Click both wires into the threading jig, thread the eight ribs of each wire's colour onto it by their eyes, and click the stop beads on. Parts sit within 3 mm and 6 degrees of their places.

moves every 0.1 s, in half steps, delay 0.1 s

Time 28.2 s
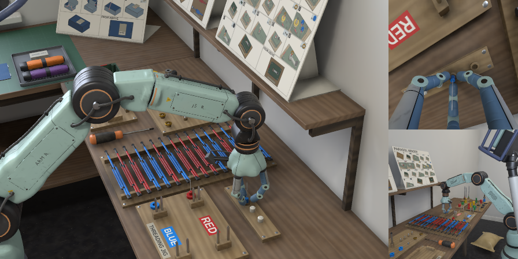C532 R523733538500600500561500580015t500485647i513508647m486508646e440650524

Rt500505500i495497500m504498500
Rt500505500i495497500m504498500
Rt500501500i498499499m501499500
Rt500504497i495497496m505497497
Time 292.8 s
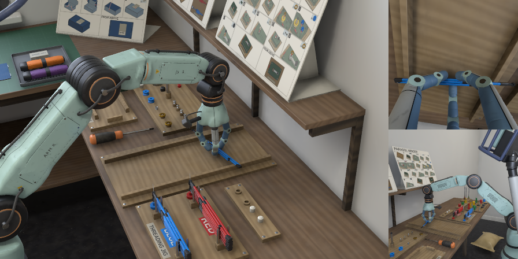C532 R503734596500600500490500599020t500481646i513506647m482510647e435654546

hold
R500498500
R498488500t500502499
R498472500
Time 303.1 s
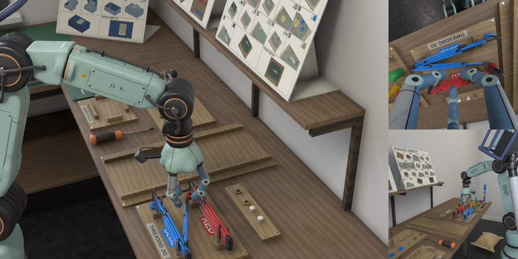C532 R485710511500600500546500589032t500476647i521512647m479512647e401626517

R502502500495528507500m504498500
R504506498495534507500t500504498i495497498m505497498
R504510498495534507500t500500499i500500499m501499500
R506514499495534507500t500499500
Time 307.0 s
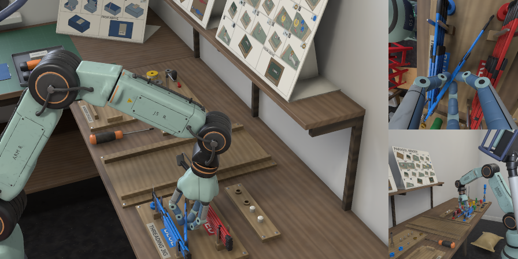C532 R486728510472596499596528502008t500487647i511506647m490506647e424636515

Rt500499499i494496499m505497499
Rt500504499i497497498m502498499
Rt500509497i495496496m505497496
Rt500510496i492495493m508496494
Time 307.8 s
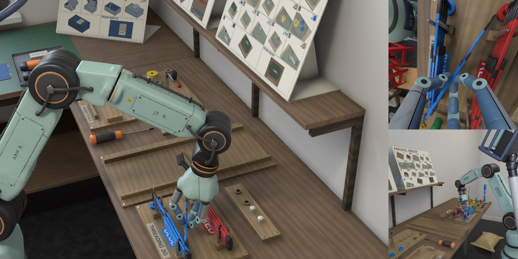C532 R486727510472596499596528502002t500489647i506505646m494504646e423635515

R500478500t500508496i493494495
R500472500
R500468500
R500470500
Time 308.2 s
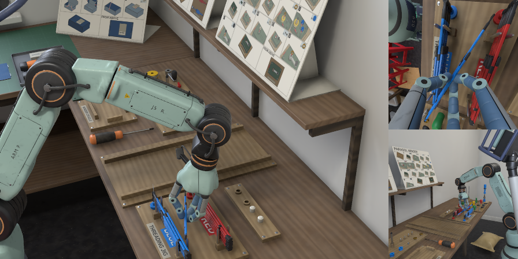C532 R486722510472596499596528502002t500489647i506505646m494505646e422635515

R500476500
R500486500
hold
hold
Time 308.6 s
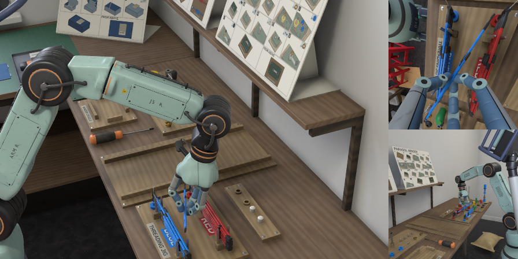C532 R486718510472596499596528502002t500489647i506505646m494505646e421634515

hold
R500498502507488505500
R500494504515474510500
R501486508519470510500
R501478512519470510500
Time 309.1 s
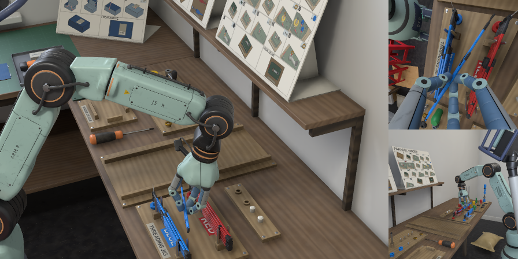C532 R486717510469595501594530513002t500489647i506505646m494505646e422635515

R498476514517470512500
R498482516517472512500
R489492527511484507500
R477498542504496504500
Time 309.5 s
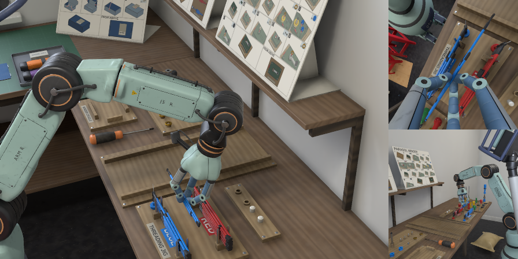C532 R486712513461592506586534538002t500489647i506505646m494505646e426637514

R465500558497500512500
R462504570492500521500t500507497i492494495m508495495
R459506578489500527500
R454506585489500527500
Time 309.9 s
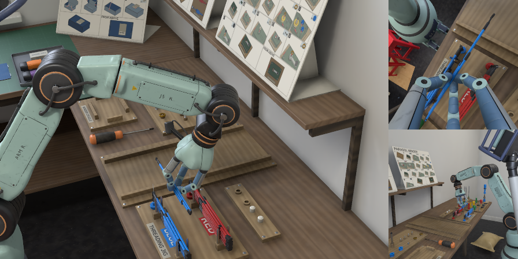C532 R479712525453588504582542539002t500489647i506505646m494505646e425637518

R452506589489502527500m507495496
R452506589491502529500
R452506587491502529500
R452506589491502529500
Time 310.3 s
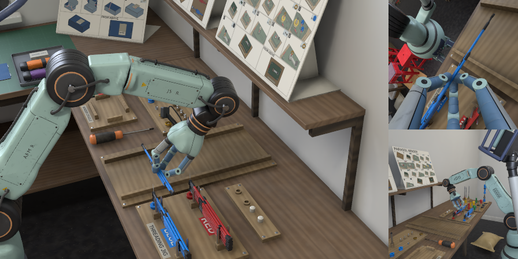C532 R468713544436576496571562534002t500489647i506505646m494505646e428640525

R452510589491502527500
R452516587491502525500
R458534572494502517500
R465554556
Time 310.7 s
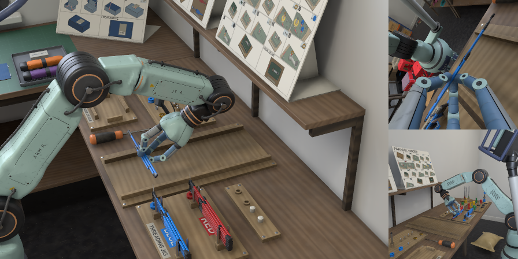C532 R458714560423564491559575529002t500489647i506505646m494505646e432646534

R478564538
R487566523
R495556509
R498542504
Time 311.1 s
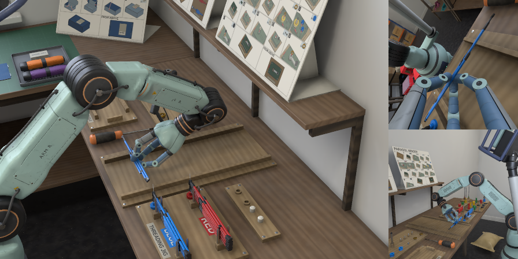C532 R451727572420559490555579527002t500489647i506505646m494505646e435651539

R500528502
R500518502
R500508500
hold
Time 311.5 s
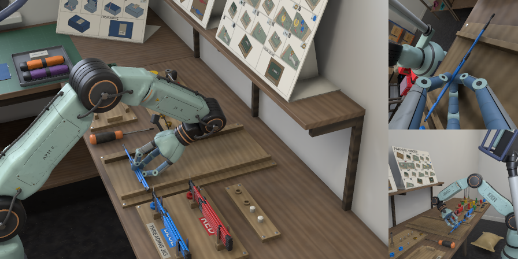C532 R451734572420559491555579527002t500489647i506505646m494504646e437653541

hold
R500498500t500504499i496497498m504498498
R502496500t500501500i499500500m501500500
R504494502t500498500i502501500m498501500
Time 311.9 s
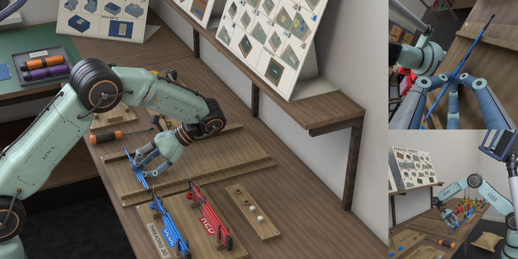C532 R451734572420559491555579527002t500488647i506505646m494504646e437653541

R506494503t500496499i504502499m496502499
R508496503t500490499i510505500m490505500
R508496503t500488499i512506500m487506500
R510496503t500492500m490505501
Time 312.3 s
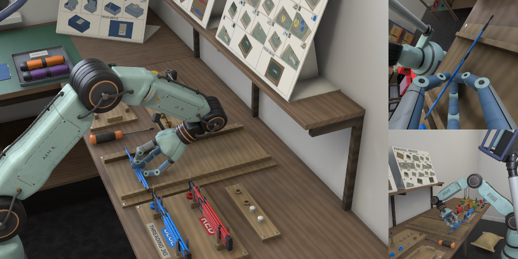C532 R452733573420559491555579527008t500485647i509507646m491506646e437653541

R510494503t500497500i506502500
R511494505
R509492505t500501500
R506494503
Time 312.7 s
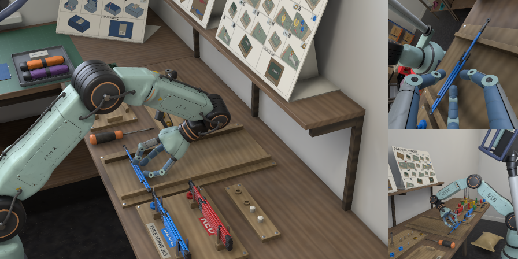C532 R454732574420559491555579527031t500475647i520512646m480512647e438654541

R502496500502498498500
R500494500507488491500
R498488502512478483500
R498484502514472481500
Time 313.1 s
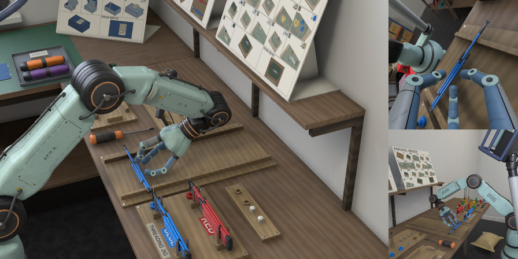C532 R455731574422562489556577531031t500476647i520512646m480512647e437653541

R498484502516472480500
R498484502516472480500
R496482502516474480500
R496484502516474480500
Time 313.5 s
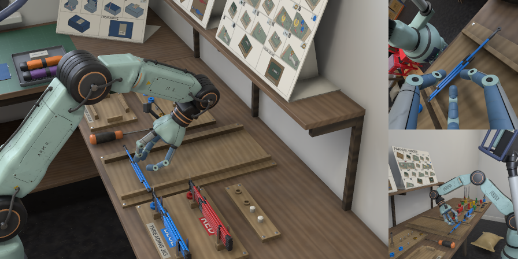C532 R455728574433573483558565549031t500476647i520512646m480512647e430647540

R494484501514472479500
R492484501514472479500
R492484501516474480500
R490486499516474480500
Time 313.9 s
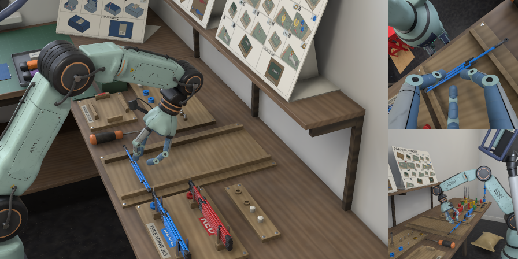C532 R454725574449584480555549568031t500476647i520512646m480512647e421639537

R488486501516472480500
R488488501516472480500
R486488500516472480500
R486490498514474479500
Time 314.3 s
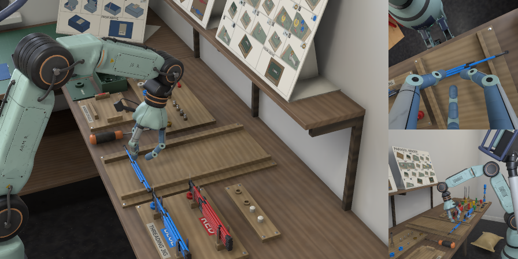C532 R452722574469594484544530585031t500476647i520512646m480512647e412632531

R486492500514474479500
R486492500516474480500
R488492499516472480500
R492494497516472480500
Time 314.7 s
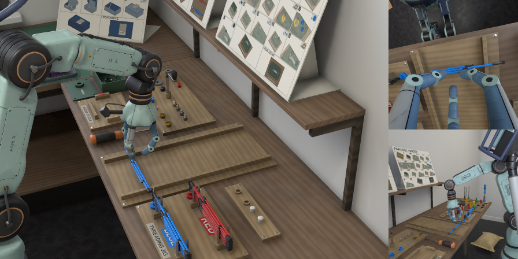C532 R450721574486599491529513595031t500476647i520512646m480512647e402627523

R496496500514476481500
R498498500509486489500
hold
hold
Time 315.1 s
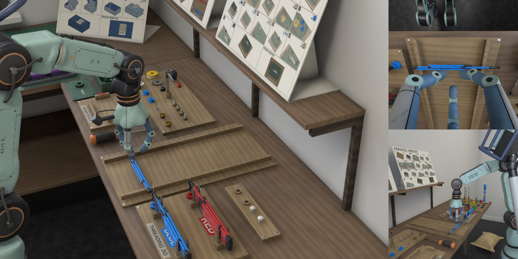C532 R449720574500600499513501599031t500476647i520512646m480512647e395624516

R500500500500500500500
R498504500
R496526500
R492546497
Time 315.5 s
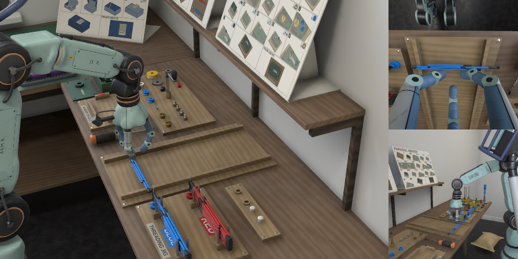C532 R449720574500600500513500599031t500476647i520512646m480512647e395624516

R492548497
R494540497
R496530500
R498522500
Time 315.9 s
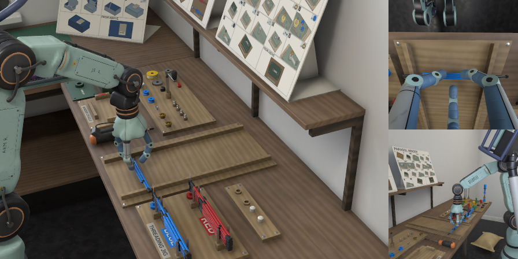C532 R447729574500600500513500599031t500476647i520512646m480512647e397625518

R500518500
R500512500
R500506500
hold
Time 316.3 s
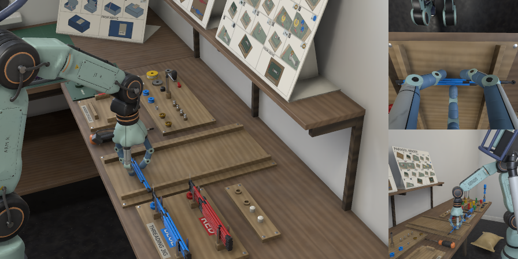C532 R447734574500600500513500599031t500476647i520512646m480512647e398625519

hold
Rt500505500i496498500m504497500
hold
Rt500505500i496498500m505497500
Rt500505500i496498500m501500500
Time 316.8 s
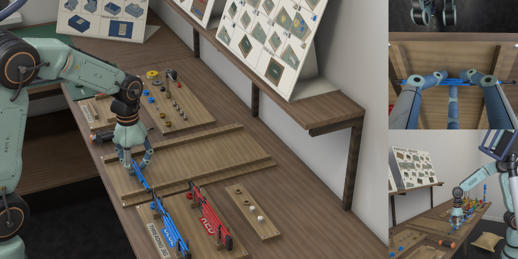C532 R447734574500600500513500599025t500480647i518510647m482510647e398625519

Rt500506500i499500500
Rt500506499m500500499
Rt500502499i497499499m505497498
Rt500503498i493496497m510494496
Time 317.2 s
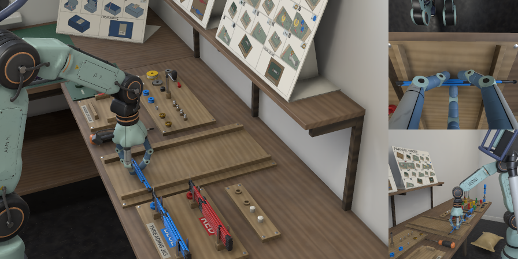C532 R447734574500600500513500599022t500484647i516509647m481511647e398625519

R500498500t500503498
R500488498t500504498i494498498
R500474498i495501499m507495497
R500454498m507494497
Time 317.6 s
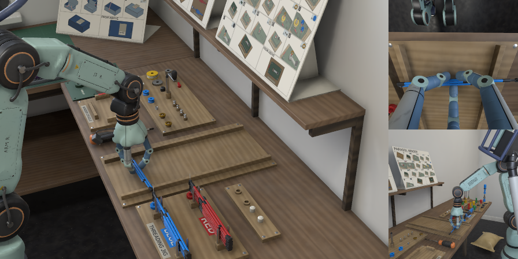C532 R447733574500600500513500599018t500485646i514506646m483511647e398625519

R503436494
R510424479500502498500
R517426460
R525450436
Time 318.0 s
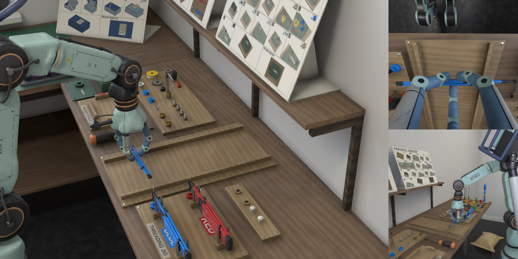C532 R448722572500600500513500599018t500485646i513507646m482510647e393624514

R536474417500500498500
R538492410i496502499m508494496
R537498408498500498500
R539500406498500498500
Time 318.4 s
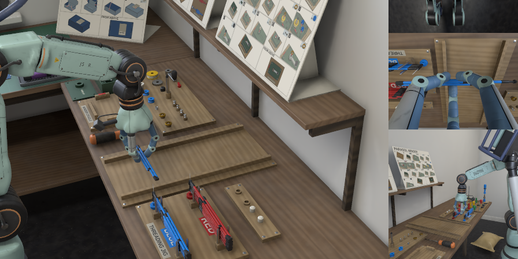C532 R455712555502600501514498599018t500485646i513507646m482510647e385622510

R539500406498500496500i496498498m509495496
R539502406
R537502404498500498500
R539508406
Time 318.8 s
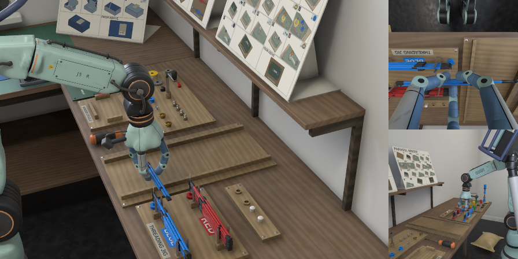C532 R463712535503600502514498599017t500485646i513506646m482510647e382622513

R537512408498500498500
R534518417498500496500
R528520431i496501499
R520518450
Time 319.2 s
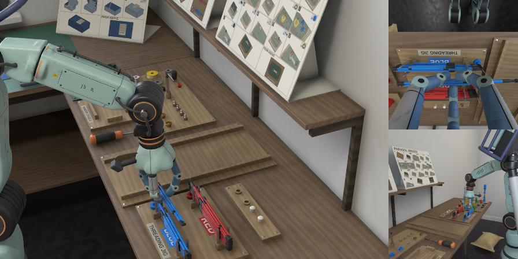C532 R471714516505600503513497599017t500485646i513505645m482511647e387623517

R514512467
R506506485
Ri495502498m508494496
hold
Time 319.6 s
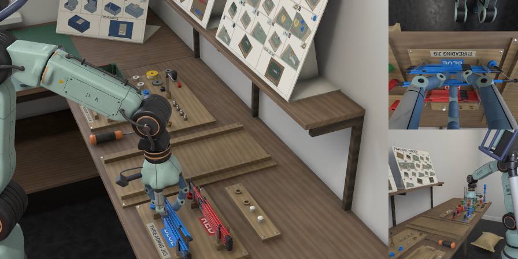C532 R475717508505600502513497599017t500485646i513506645m482511647e391624518

hold
R504500498
R506500497502502500500
hold
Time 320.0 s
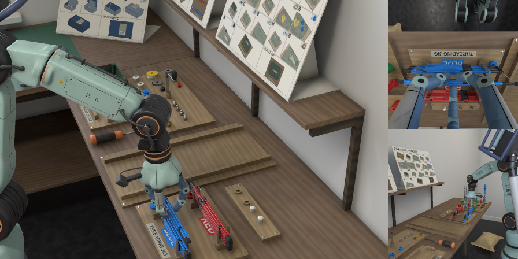C532 R475717508506600502514497599017t500485646i512506645m482510647e391624518

hold
Rt500504498i497501499
hold
hold
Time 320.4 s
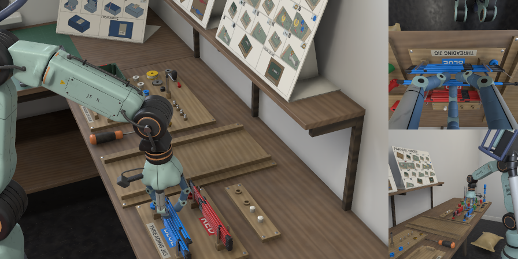C532 R475717508506600503514496599017t500485646i512506645m482510647e392624518

R494502497498498500500
R490504497496498500500
R494506499
R498506500
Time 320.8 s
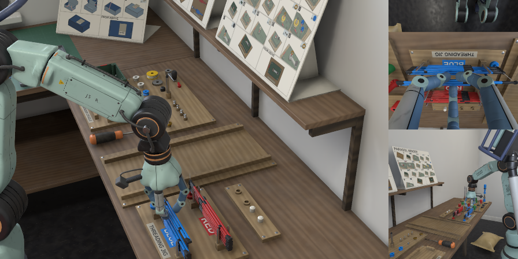C532 R475717507506600502514497599017t500486646i513506645m482510647e391623518

R500508500
R500508500
R500510500
R500510500t500503499i496502499m508493496
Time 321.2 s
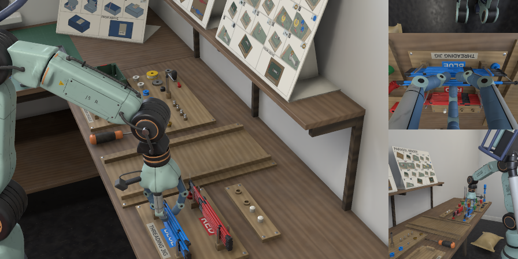C532 R474719507506600501514498599017t500486646i513506645m482510647e391624518

hold
R500502500
Ri497499499m509496497
hold
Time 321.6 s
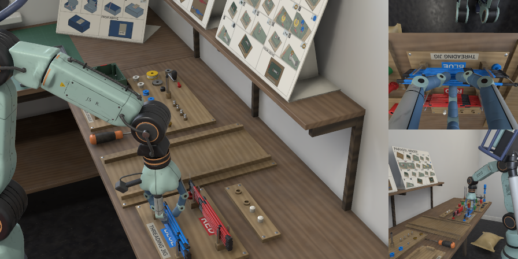C532 R474721507506600501514498599017t500486646i512507645m481510647e392624518

hold
R500500500498500500500
R500502500
R500512500498498500500
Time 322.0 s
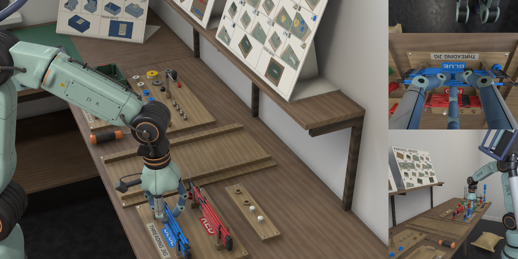C532 R474721507506600501514499599017t500486646i512506645m482511648e392624518

R500520500
R500520500
R500514500
hold
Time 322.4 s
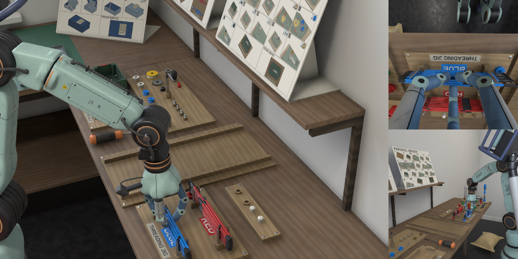C532 R474724507506600500513500599016t500486646i512506645m482511648e393624517

hold
hold
Rm509495496
Rt500500499i500501500m506496497
Rt500494500i505504501m501499498
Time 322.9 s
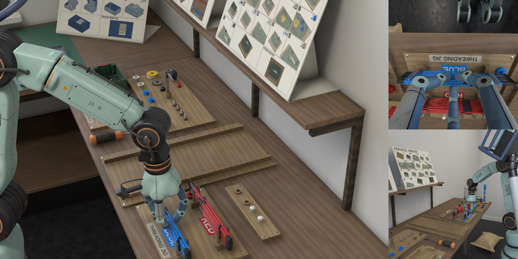C532 R474725507506600500513500599016t500486646i512506645m482511648e393624517

Rt500491501i508506502m498501499
Rt500491501i508506502
Rt500494501m498502500
Rt500498500m499501500
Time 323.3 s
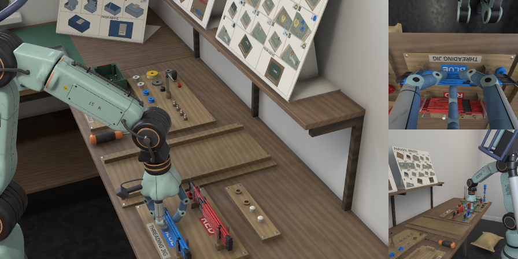C532 R474725507506600500513500599030t500477647i519511647m480511647e393624517

hold
Rt500501500
hold
R500498500
R500486500
R500470500
R506454503
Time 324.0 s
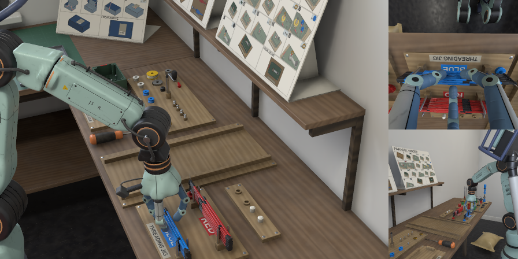C532 R474724507506600500513500599032t500476647i521512647m479512647e393624517

R513446506500502500500
R531456514502514500500
R548474522502528500500
R560490525502534502500
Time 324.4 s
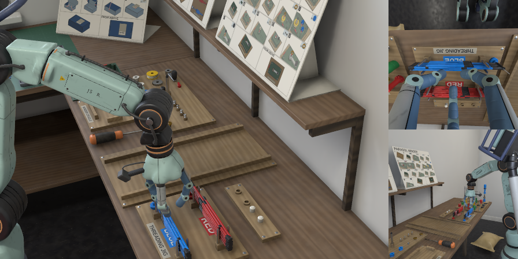C532 R477713509506600500517499599032t500476647i521512647m479512647e392624517

R561498527502534502500
R563500527502534500500
R561502527502534500500
R562502525502534500500
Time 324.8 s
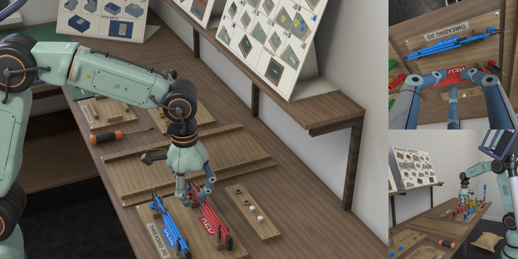C532 R489712514504600499539499592032t500476647i521512647m479512647e404627517

R561500527502534500500
R561500527502534500500
R561502527502534500500
R562506525502534500500
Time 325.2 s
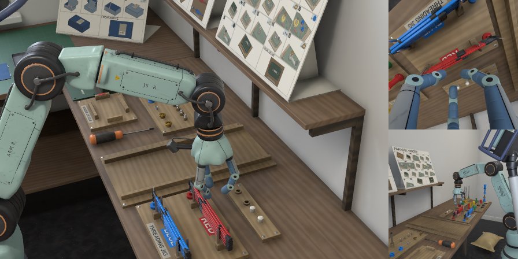C532 R504712521503600499564499577032t500476647i521512647m479512647e418632517

R562510525502534500500
R558520525502534500500
R550530522500534500500
R544538519500534502500
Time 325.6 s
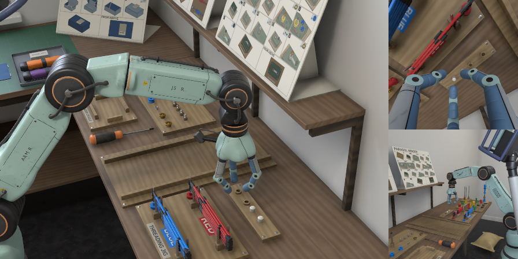C532 R517714526501600499582499558032t500476647i521512647m479512647e431641519

R536538516502530500500
R527532511502520498500
R517520506
R508512503
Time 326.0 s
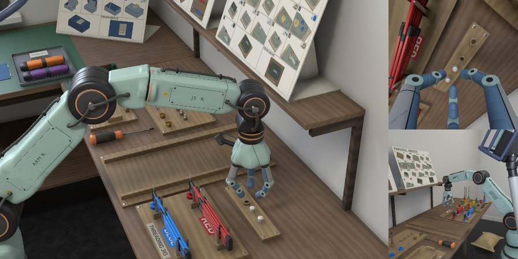C532 R525722530500600499592500539032t500476647i521512647m479512647e440649520

hold
hold
hold
R500512498
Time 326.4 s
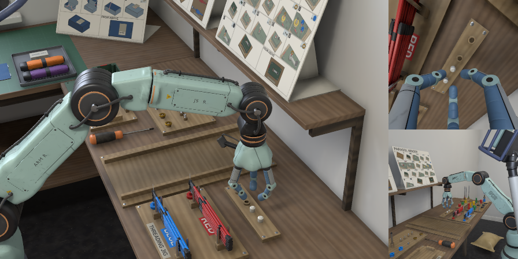C532 R526723530500600500592500538032t500476647i521512647m479512647e441650520

R500526498
R500536498
R500538500
R500532500
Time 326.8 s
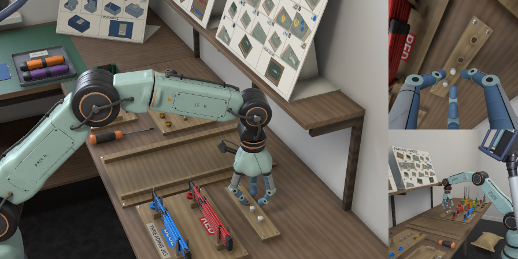C532 R526727530500600500592500538032t500476647i521512647m479512647e441650520

R500526500
R500518500
R500512500
hold
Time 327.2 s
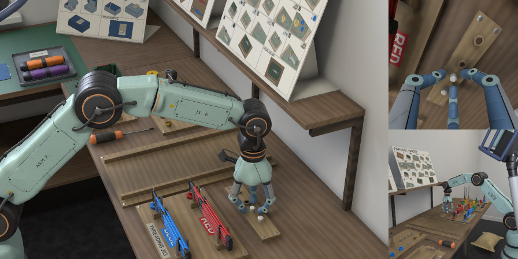C532 R526734530500600500592500538032t500476647i521512647m479512647e442651521

R500502500
hold
hold
Rt500505500i495497500m505497500
hold
